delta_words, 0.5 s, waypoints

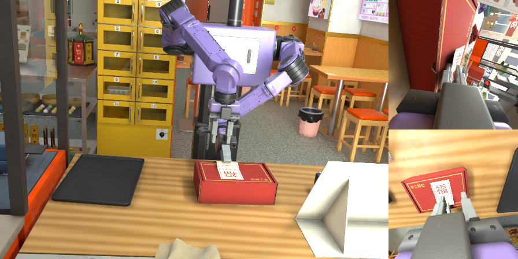R 119 433 1202, -1 100 0, -100 -1 -9, 36. L 159 553 1304, 9 42 -90, 4 -91 -42, 10. Base. Camera 650, 3 32 95, 100 -8 0

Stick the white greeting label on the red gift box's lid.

R right 0 L left 3 up 4 away 27 tipaway 0 open 1 B500500500
